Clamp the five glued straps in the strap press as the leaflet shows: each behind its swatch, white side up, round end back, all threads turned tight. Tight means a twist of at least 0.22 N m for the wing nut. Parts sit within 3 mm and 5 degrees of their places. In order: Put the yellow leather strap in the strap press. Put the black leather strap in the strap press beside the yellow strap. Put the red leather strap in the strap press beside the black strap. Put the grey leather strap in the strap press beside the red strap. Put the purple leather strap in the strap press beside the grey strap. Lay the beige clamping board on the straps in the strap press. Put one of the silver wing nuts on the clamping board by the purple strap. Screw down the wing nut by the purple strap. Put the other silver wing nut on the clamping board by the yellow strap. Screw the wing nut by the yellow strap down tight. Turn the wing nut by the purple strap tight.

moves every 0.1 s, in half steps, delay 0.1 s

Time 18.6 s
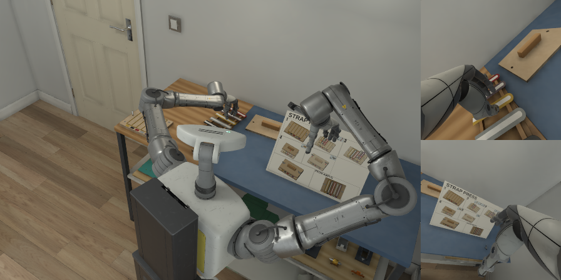C540 R601716496499600499578501563103t509490633i525612635m507613635r489613631e627690411 L538803652502600502431503427030t515472634i525426635m507426635r490456572e442740588

hold
L499510496
L499528496500498502500
L500536498
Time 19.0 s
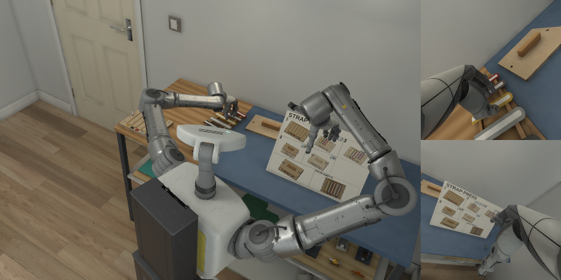C540 R601716496499600500578501563103t509490633i525612635m507613635r489613631e627690411 L538806651502600502432503427030t515472634i525426635m507426635r490456572e443742589

L500532498
L500518498
L499504496
hold
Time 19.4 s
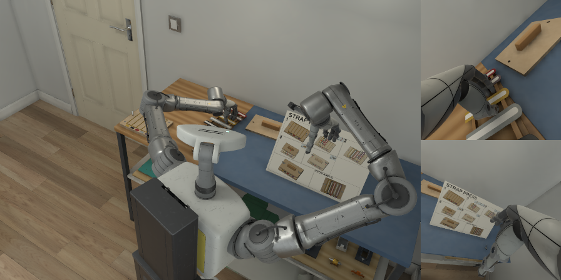C540 R601716496499600499578501563103t509490633i525612635m507613635r489613631e627690411 L538811652501600502432502427030t515472634i525426635m507426635r490456572e443744589

Lt500498500m500501500
Lt501494500i500503501m500505500
hold
Li500505500m500505500
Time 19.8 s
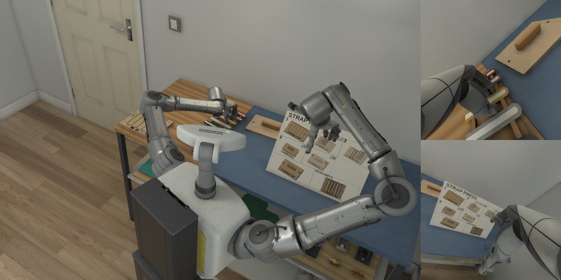C540 R601716496499600499578501563103t509490633i525612635m507613635r489613631e627690411 L538811651501600502432502427024t515468635i525428636m507429636r490456572e443744589

Lt500498499i500502499m500502499
Lr500500498
Lt500497499
L500490498r500500498
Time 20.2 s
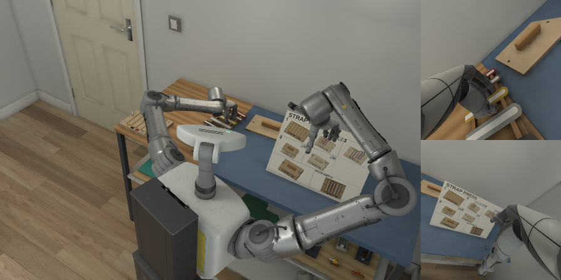C540 R601716496499600499578501563103t509490633i525612635m507613635r489613631e627690411 L538811651501600502432502427023t515469634i525429635m507430635r490456570e443744589

L500482498
L500474498
L500472498
L500478498
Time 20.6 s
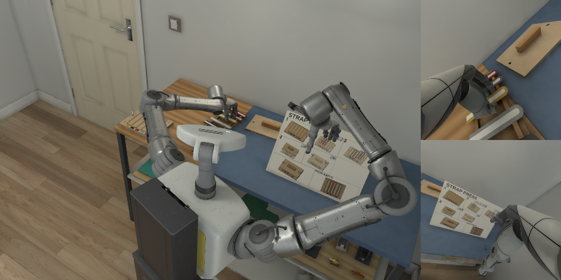C540 R601716496499600499578501563103t509490633i525612635m507613635r489613631e627690411 L538807651502600502432503427023t515469634i525429635m507430635r490456569e443742589

hold
hold
hold
L489470498500496500500
L475444497500490498500
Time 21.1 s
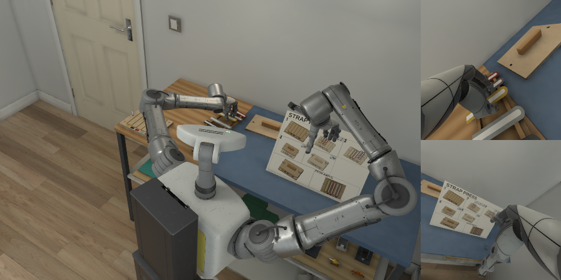C540 R601716496499600499578501563103t509490633i525612635m507613635r489613631e627690411 L538806652501600502432502427023t515469634i525429635m507430635r490456569e442741588

L443434500500476498500
L411442503498464498500
L387456506498454498500
L378472505497450497500
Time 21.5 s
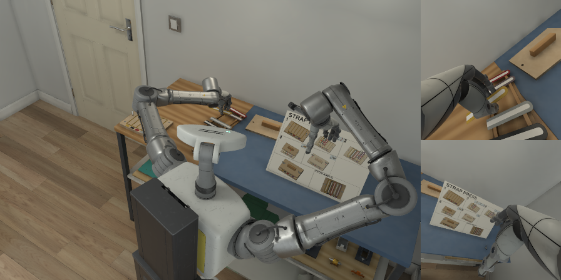C540 R601716496499600499578501563103t509490633i525612635m507613635r489613631e627690411 L524793652503600502448503415023t515469634i525429635m507430635r490456569e430733583

L375486506497448497500
L373494507498448498500
L374498504500448498500
L372498505500446498500
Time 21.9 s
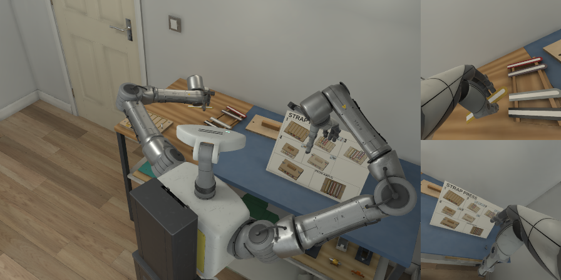C540 R601716496499600499578501563103t509490633i525612635m507613635r489613631e627691411 L498791654505600502483503401023t515469634i525429635m507430635r490456569e417726574

L372498505500446498500
L374498504500448498500
L374498504500448498500
L373498507502446498500
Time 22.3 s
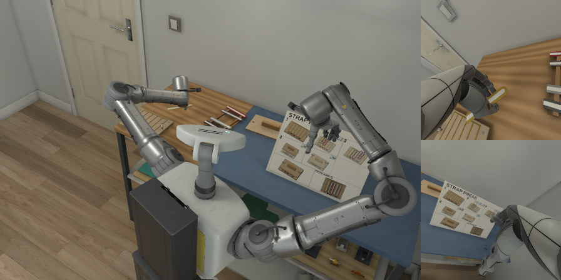C540 R601716496499600499578501563103t509490633i525612635m507613635r489613631e627691411 L471791656507600504522503402023t515469634i525429635m507430635r490456569e409719566

L375498506502448498500
L374498504502448498500
L374502504502448500500
L374510504502448500500
